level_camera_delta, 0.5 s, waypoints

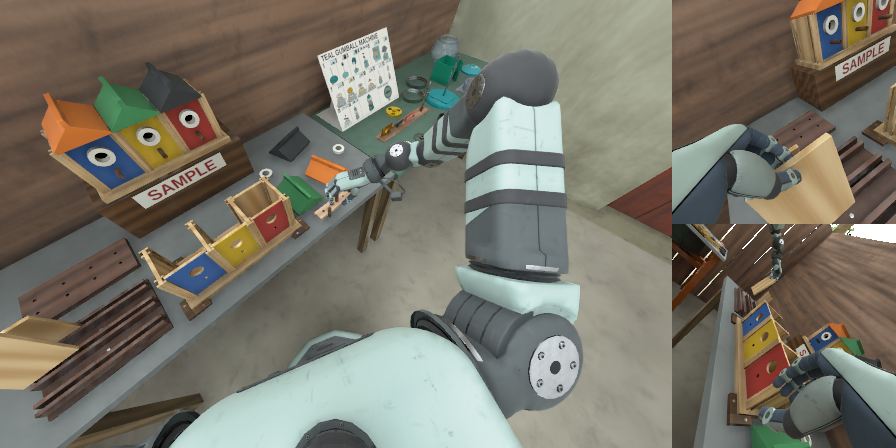R 7 505 392, -34 94 -5, -93 -34 -15, 24, tips 13 21 104, 18 58 106, 3 58 105, -10 58 102. L -677 476 0, 38 88 29, 64 -2 -77, 4, tips 13 -37 104, 18 -55 106, 3 -53 106, -9 -32 49. Base. Camera 1468, 0 85 53, 100 0 0

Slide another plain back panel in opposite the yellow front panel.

R500500500500500500501t500499500i500500500m500500500 L590415646492499484496t500481491i500509498m501508497r500500500 B500500500
